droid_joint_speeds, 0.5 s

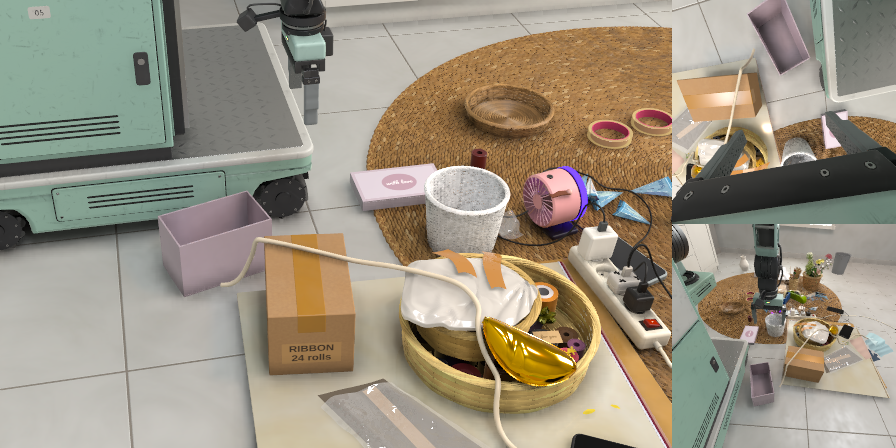R joints 84 36 4 143 -78 3 -3, 269 -414 338, 0 0 -100, -1 100 0, 110. Torso joints 196. Camera 6 -1734 1072, 19 79 -59, 97 -22 2

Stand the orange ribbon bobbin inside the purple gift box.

[0.12, 0.36, 0.62, -0.53, 0.42, 0.52, -0.40, 0.42, 0.000]
